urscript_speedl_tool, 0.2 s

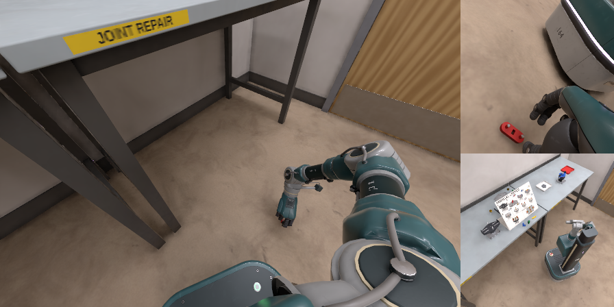R 254 802 293, -2 100 0, -25 0 -97, 32, tips 15 23 124, 24 70 126, 6 70 125, -10 40 66, -22 40 59. Base. Camera 864, 0 76 65, 100 0 0

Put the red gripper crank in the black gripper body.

speedl(in_tool([0.000, 0.000, 0.000, 0.00, 0.00, 0.00]), a=5)
rq_move(170)
set_thumb([0.000, 0.000, 0.000])
set_index([0.000, 0.000, 0.000])
set_middle([0.000, 0.000, 0.000])
set_ring([0.000, 0.000, 0.000])
set_little([0.000, 0.000, 0.000])
set_base([0.000, 0.000, 0.00])
